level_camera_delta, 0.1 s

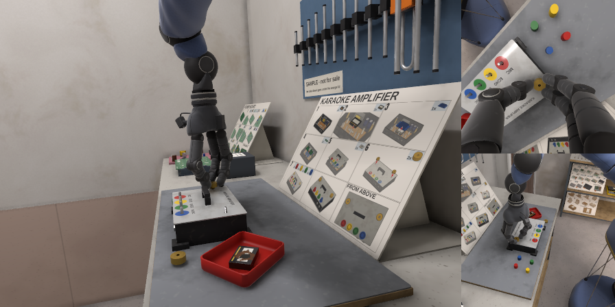R -60 166 672, 0 100 0, 54 0 84, 14, tips 0 -20 176, 15 17 178, -15 17 178. Base. Camera 252, -1 16 99, 100 7 0

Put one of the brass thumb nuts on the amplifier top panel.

R501500501500508500504t500497499i500503499m500503499 B500500500
